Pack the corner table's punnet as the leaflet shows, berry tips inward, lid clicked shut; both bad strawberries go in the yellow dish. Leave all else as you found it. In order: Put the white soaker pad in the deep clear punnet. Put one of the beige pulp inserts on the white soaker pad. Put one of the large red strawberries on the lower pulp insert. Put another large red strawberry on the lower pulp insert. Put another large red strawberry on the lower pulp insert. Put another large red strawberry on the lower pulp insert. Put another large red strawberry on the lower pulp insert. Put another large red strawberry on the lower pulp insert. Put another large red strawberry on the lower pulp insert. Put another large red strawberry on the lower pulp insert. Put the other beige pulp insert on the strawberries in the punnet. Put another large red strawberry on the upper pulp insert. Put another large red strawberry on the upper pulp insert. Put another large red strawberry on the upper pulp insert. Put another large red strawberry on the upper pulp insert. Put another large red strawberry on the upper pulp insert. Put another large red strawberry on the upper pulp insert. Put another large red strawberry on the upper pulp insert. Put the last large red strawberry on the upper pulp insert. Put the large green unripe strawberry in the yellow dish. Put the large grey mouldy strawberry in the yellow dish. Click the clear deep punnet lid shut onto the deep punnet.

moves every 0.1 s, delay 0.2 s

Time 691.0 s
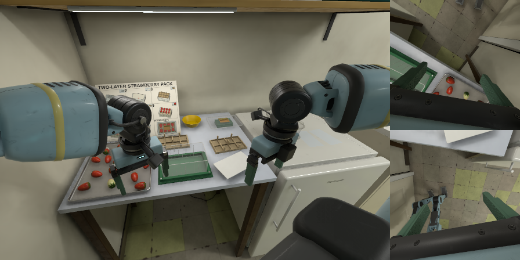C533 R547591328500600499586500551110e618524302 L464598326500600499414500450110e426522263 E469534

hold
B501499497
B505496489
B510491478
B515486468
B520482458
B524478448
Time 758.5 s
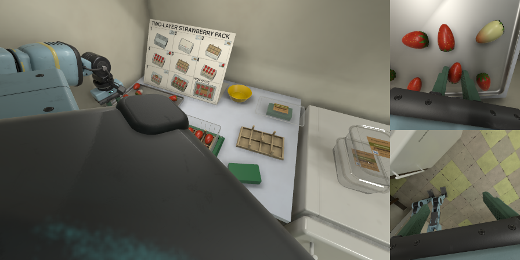C549 R604585192499600500560500420110e586518118 L414625384500600500433500426026e383541319 E553550

L512458492500491500500e496493492
L523467486499483500500e497495494
L535480479499474500500e499496498
L544492474500468500500e501498502
L548498471500466499500e504499507
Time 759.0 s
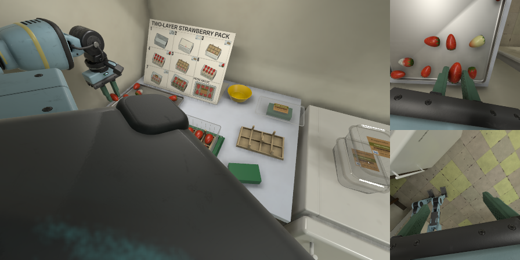C549 R604585193499600500560500420110e586518119 L422605379500600500449500414026e381538315 E553550

L549500470500464499500e506501511
L548501471500464499500e509502515
L548500472499465499500e513503520
L547500472499465499500e514504522
L547500472500465499500e518506525
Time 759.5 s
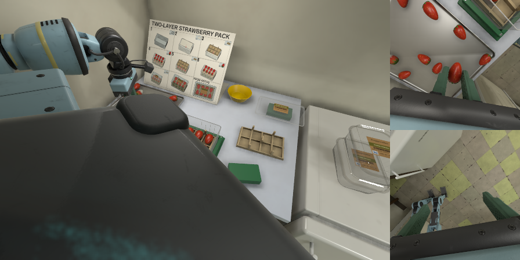C549 R604585193499600500560500420110e586518119 L447605363500600500511500401026e385539322 E553550

L548501472500465499500
L547502471499466499500
L546504472499466499500
L544506473500467499500
L536506478500473500500
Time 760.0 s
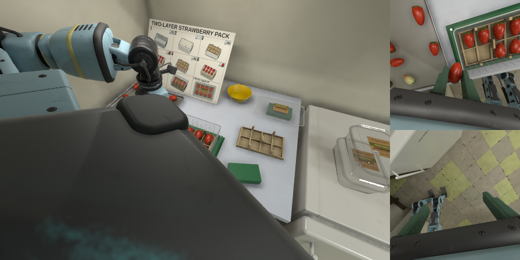C549 R604585192499600500560500420110e586518118 L472605348500600500568500427026e398542338 E553550

L525505485500481500500
L514503491499489499500
hold
L501500500500499500500
hold
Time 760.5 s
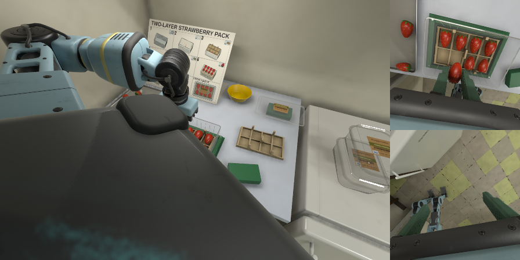C549 R604585192499600500560500420110e585518118 L486607339500600500590500456026e410545346 E553550

hold
L500512500
L500525500
L500535500
L500537500
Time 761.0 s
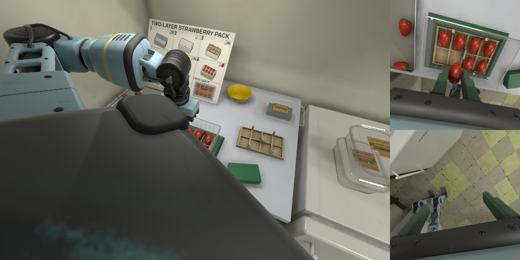C549 R604585192499600500560500420110e586518118 L487611339500600500590500457026e411546347 E553550

L500530500
L500519500
L500508500
L500502499500500500504
L500500500
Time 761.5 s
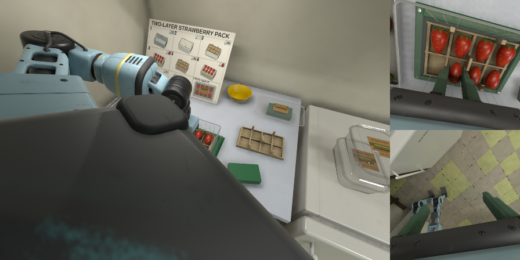C549 R604585192499600500560500420110e586518118 L487626339500600500590500457026e413549348 E553550

hold
hold
hold
hold
L500488500
L500475500
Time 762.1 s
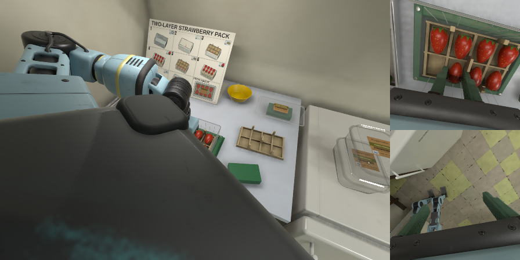C549 R604585192499600500560500420110e586518118 L487626339500600500590500457030e413549348 E553550

L500463500
L498458501
L492466507
L485480515500499500512
L474493526500498500500
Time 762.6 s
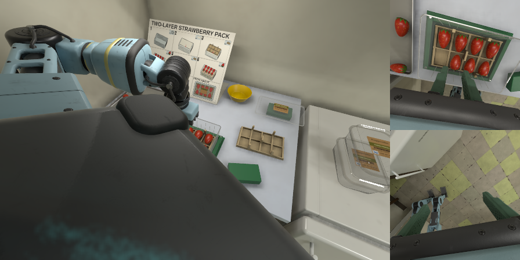C549 R604585192499600500560500420110e585518119 L485608340500600500590500456030e409545345 E553550

L464501535500498500500e470494477
L459504540500498500500
L458505542500497500500
L457507542500497501500
L457508542
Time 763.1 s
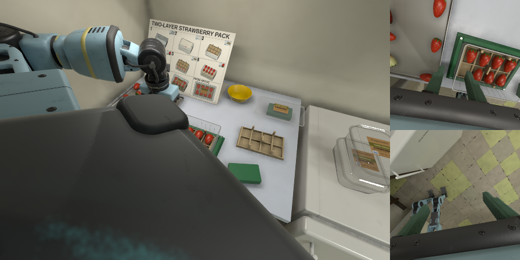C549 R604585193499600500560500420110e586518119 L467608359500600500592500460042e395541334 E553550

L458511541500498500500e491499490
L458514541500497500500e495501494
L461517539501497500500e499502499
L464518535501498501500e502502502
L473514528e503503504
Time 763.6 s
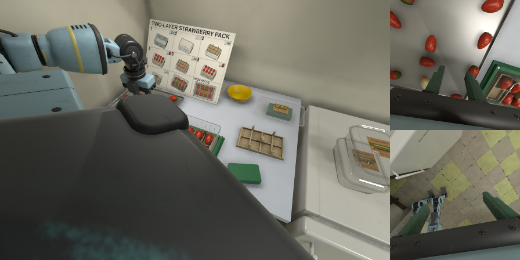C549 R604585192499600500560500420110e586518119 L445615381500600499594499465042e391540330 E553550

L482511518500499500500e504503505
L491504510501499500500
hold
hold
hold
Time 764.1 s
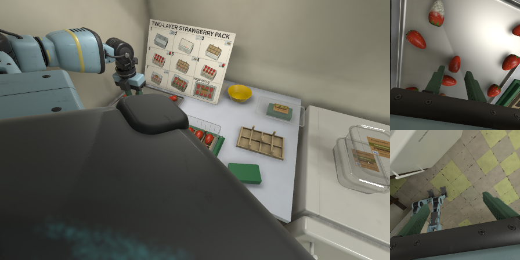C549 R604585193499600500560500420110e586518119 L436620390500600500594500466042e392541331 E553550

L501510501500505500497
L501520502500509500497
L501523501500507500500
L500519500500503500497
L500511500
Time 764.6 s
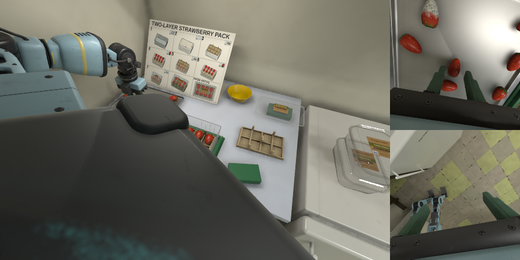C549 R604585193499600500560500420110e586518119 L436626390500600500591500458039e394542333 E553550

L500504500500500500497
hold
L500500500500500500497
hold
L500500500500500500497
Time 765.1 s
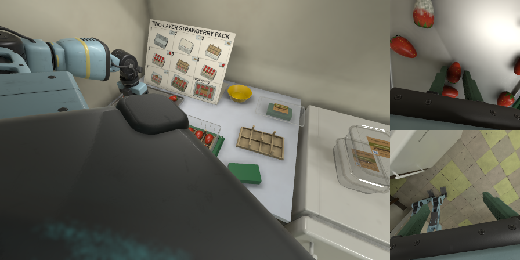C549 R604585193499600500560500420110e586518119 L436629390500600500590500457030e395542334 E553550

hold
L500498500500500500497
L500488500
L500476500500500500497
L501461498
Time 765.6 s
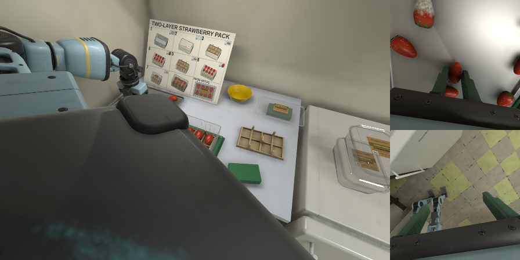C549 R604585193499600500560500420110e586518119 L436627390500600500590500457027e394542333 E553550

L503453496e490499489
L511457487
L520468478
L530482468501500501500
L537493460501500502500
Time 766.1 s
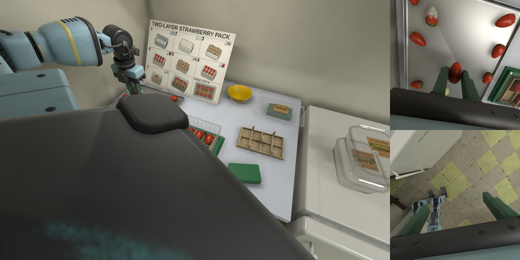C549 R604586193499600500560500420110e586518119 L441607385500600500590500457026e390540329 E553550

L540499456
L540501456500500501500e508504509
L540501457500500501500e511506513
L540501457e515506517
L538504458500501501500
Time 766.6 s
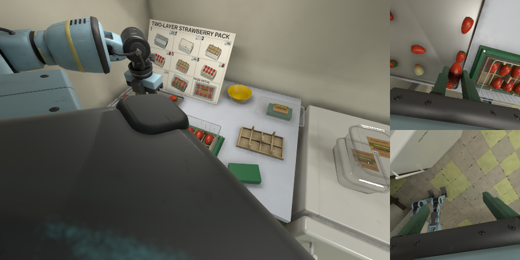C549 R604585192499600500560500420110e586518119 L461604362497600502590504457026e392540331 E553550

L535507461
L527507470
L518505480500500500500
L509503490
hold
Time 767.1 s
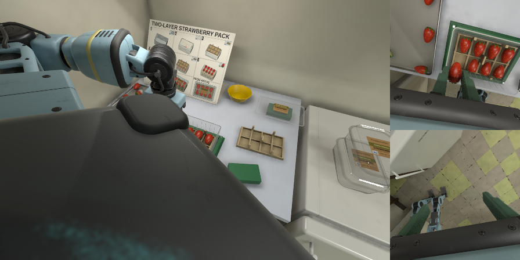C549 R604585193499600500560500420110e586518119 L477607344495600503590505457026e403543341 E553550

hold
L500500500
L500502500
L500512500
L500524500
L500533500
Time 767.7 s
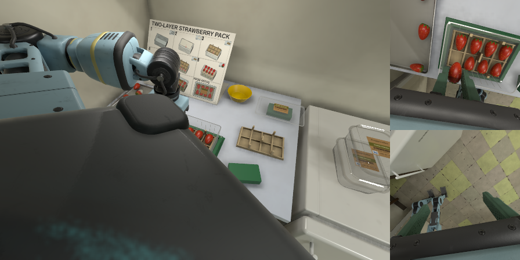C549 R604585193499600500560500420110e586518119 L478608343496600503590505457026e404544342 E553550

L500536500
L500530500500500500500
L500519500
L500508500
L500502500500500500504
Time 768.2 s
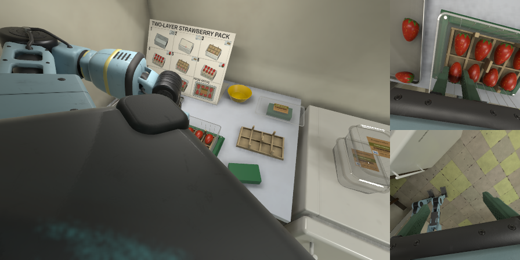C549 R604585193499600500560500420110e586518119 L478624343495600502590505457026e407546344 E553550

hold
L500500500
hold
hold
L500488500
L500475500
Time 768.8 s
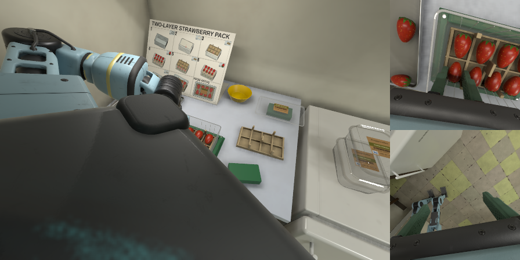C549 R604585193499600500560500420110e586518119 L478626343495600502590505457030e408546345 E553550

L500464500
L502459500
L510466499
L521478500500499500491
L537490501
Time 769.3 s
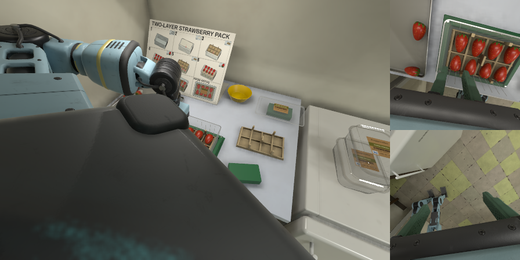C549 R604585193499600500560500420110e586518119 L478612343495600503590505457030e405544343 E553550

L550497501499499499500
L558500500499499499500e557509526
L559500500500498499500e560508521
L559500500500498498500e560508515
L559502499e558508510
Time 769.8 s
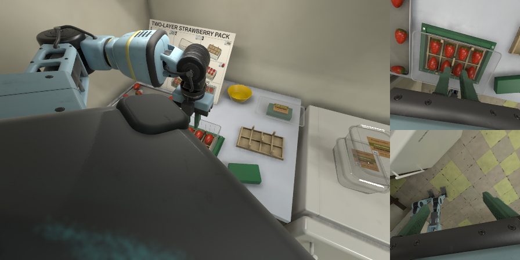C549 R604585192499600500560500420110e586518119 L502606343496600502591504458021e432549355 E553550

L559505500500499499500e557507506
L558508500500499499500
L557512500499498498500
L557514501
L554516501500499498500
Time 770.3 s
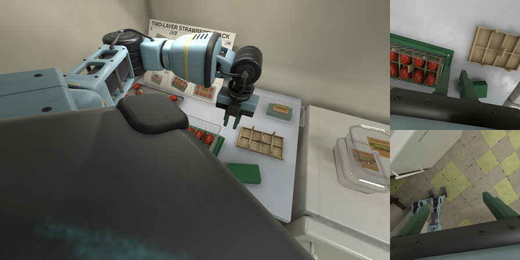C549 R604585193499600500560500420110e586518119 L534608343498600501592502461021e463553358 E553550

L550516500
L539513501500499499500
L526509501500499499500
L512505501
L503502501
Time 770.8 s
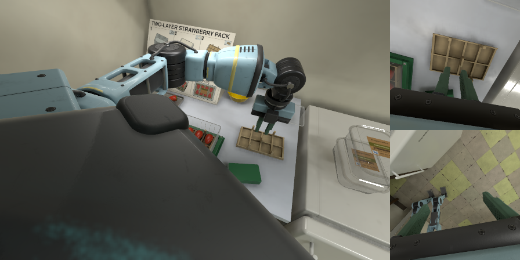C549 R604585193499600500560500420110e586518119 L560615343499600499593501463021e484558352 E553550

hold
hold
hold
hold
L500508500
L500517500
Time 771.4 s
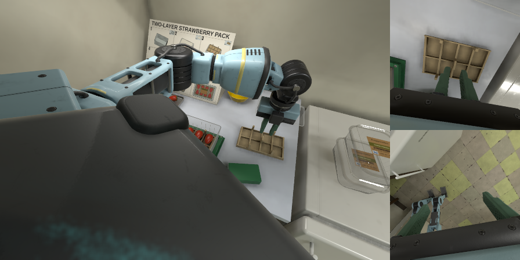C549 R604585193499600500560500420110e586518119 L562616343500600500593500463021e485558351 E553550

L500523500
L501522500
L500520500
L500516501
L500509500
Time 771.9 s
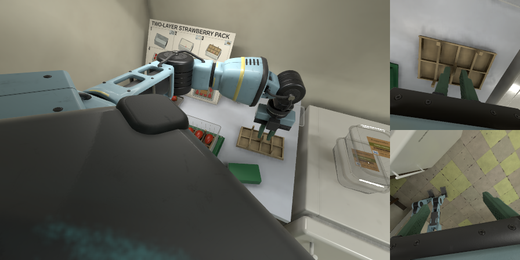C549 R604585193499600500560500420110e586518119 L562626343500600500593500463021e486563350 E553550

hold
hold
L500500500500500500496
hold
L500500500500500500496
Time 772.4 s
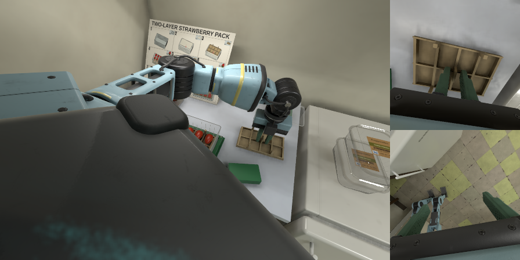C549 R604585193499600500560500420110e586518119 L562629343500600500593500463017e486564350 E553550

hold
L500500500500500500496
hold
L500500500500500500497
hold
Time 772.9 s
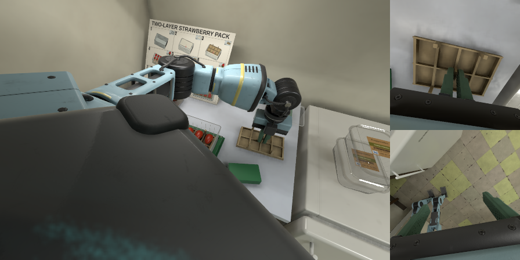C549 R604585193499600500560500420110e586518119 L562629343500600500593500463008e486564350 E553550

hold
hold
L500498500500500500497
L500489500
L500477500
L500463500500500500505e499480505
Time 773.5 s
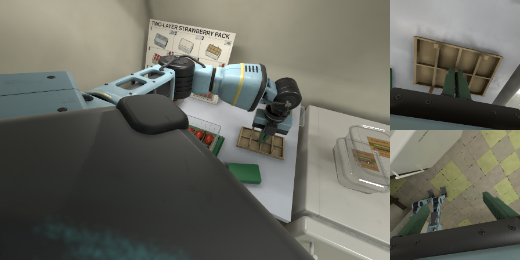C549 R604585193499600500560500420110e586518119 L562627343500600500593500463004e486563350 E553550

L499454500
L492453500
L482460500
L468473500500501500500
L456485500500502500500
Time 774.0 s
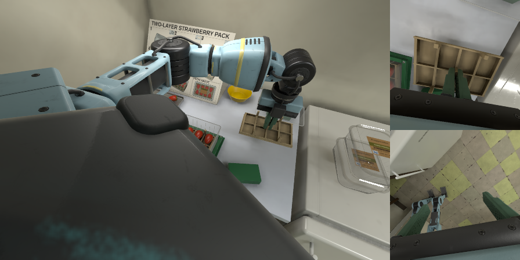C549 R604585193499600500560500420110e585518119 L558605343500600500593500463004e481552354 E553550

L448494500
L444498500499502501500
L443500500
L443501500500502501500
L443502499500502501500
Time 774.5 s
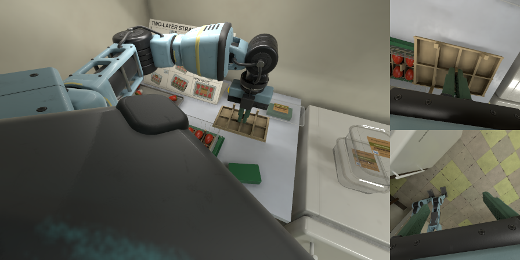C549 R604585192499600500560500420110e586518118 L531601343501600500592500460004e455551358 E553550

L443502499500502500500
L446502500499502500500
L450502500499502501500
L462501500
L474501500500501500500
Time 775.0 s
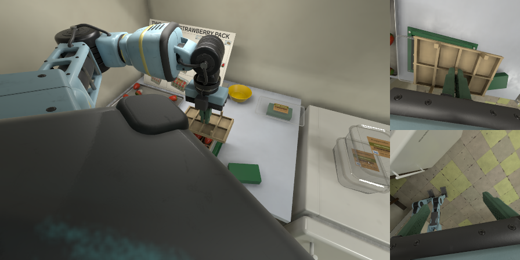C549 R604585192499600500560500420110e586518118 L502601343500600500590500457004e425548353 E553550

L487501500
hold
L500500500500500501500
hold
hold
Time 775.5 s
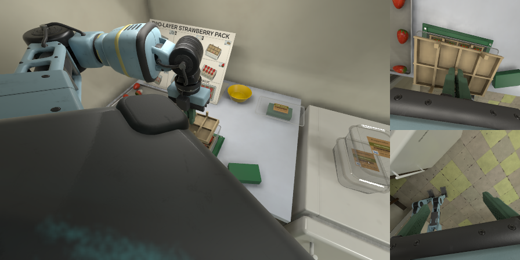C549 R604585192499600500560500420110e586518118 L494602343500600500590500456004e417546350 E553550

L500511500
L499523501501499499500
L499530501
L500529501
L500523500
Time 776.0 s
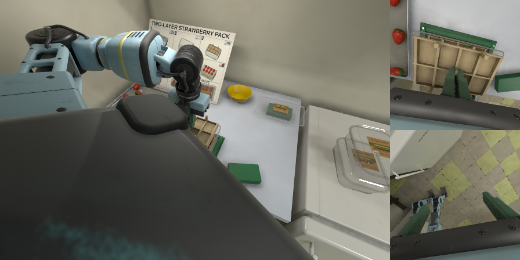C549 R604585192499600500560500420110e586518119 L494610343500600501590500457004e417548350 E553550

L500515500
L500507500
L500502500500500500513
hold
hold
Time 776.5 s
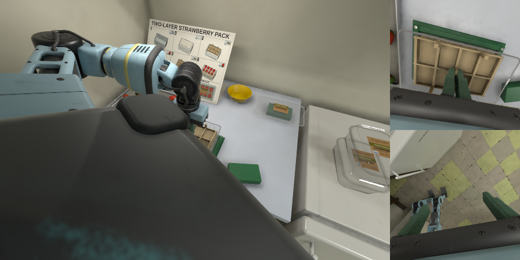C549 R604585192499600500560500420110e586518119 L494617343501600501590500457005e418550350 E553550

hold
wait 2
L500487500
L499475501500501500500
L493472504500505500500
L484477508500510500525
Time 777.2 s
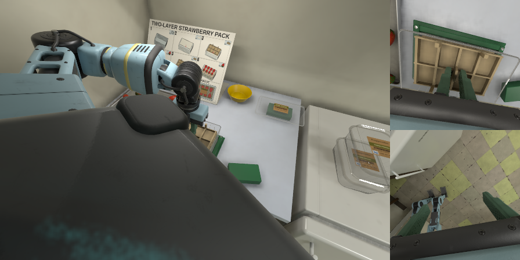C549 R604585192499600500560500420110e586518118 L494613343501600501590500457017e417548350 E553550

L469487517500520501500
L455496524500529501500
L448500528500533501500e458488469
L447500529500534501500e463491468
L447503529500535501500e467492468
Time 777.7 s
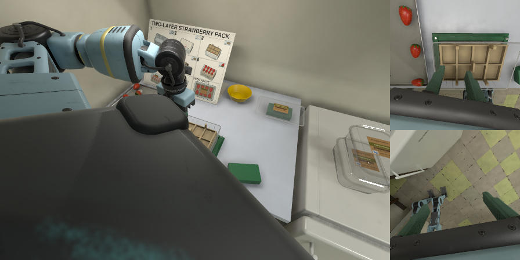C549 R604585192499600500560500420110e586518118 L479606352500600500570500429042e400542339 E553550

L447507529500535501500e472492470
L448511529500535501500
L447516529500535501500
L449521528500533501500
L452523527501531500500e493500490
